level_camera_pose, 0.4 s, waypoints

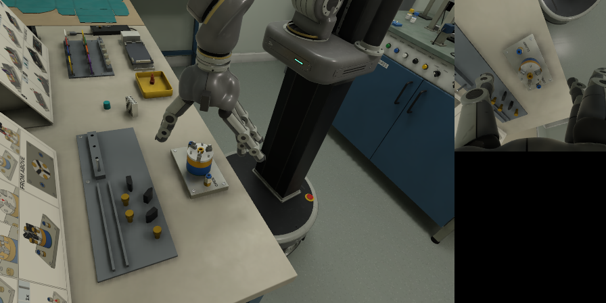R 11 410 483, 0 100 0, 100 0 -10, 152, tips 0 -87 178, 30 121 160, 0 89 179, -30 125 157. Base. Camera 1357, 11 66 74, 99 -16 0
R503603371500600500600500490152t500500500i500500500m500500500r500500500 B500500500

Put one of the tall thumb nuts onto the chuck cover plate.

R502603370501600500599500489143t500505498i500504496m500491500
